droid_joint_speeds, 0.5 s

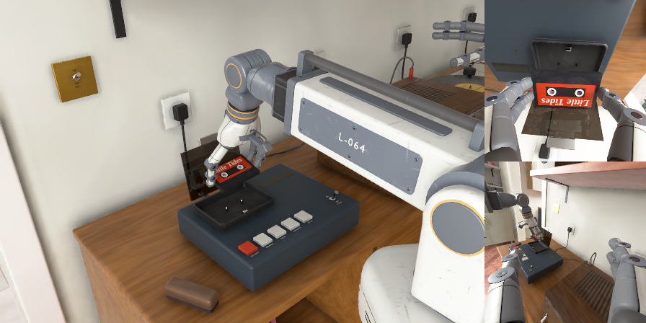R joints 10 96 82 84 -90 -6, 587 -21 374, 18 98 -11, 97 -16 21, 126, tips 0 -75 146, 12 74 147, -12 74 147. L joints 34 97 19 2 -77 -89, 483 453 171, 29 15 -94, -57 82 -5, 96, tips 0 57 145, 12 -55 146, -12 -55 147. Torso joints 692. Camera -348 463 630, 88 -3 -47, -6 -100 -5

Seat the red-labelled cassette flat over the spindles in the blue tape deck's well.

[0.00, 0.00, 0.000, 0.00, 0.00, 0.00, 0.00, 0.000, 0.000, 0.000, 0.000, 0.000, 0.000, 0.000, 0.000, 0.000, -0.04, -0.10, 0.124, -0.07, -0.42, 0.04, 0.36, 0.000, 0.000, 0.000, 0.000, 0.000, 0.000, 0.000, 0.000, 0.000, 0.000]
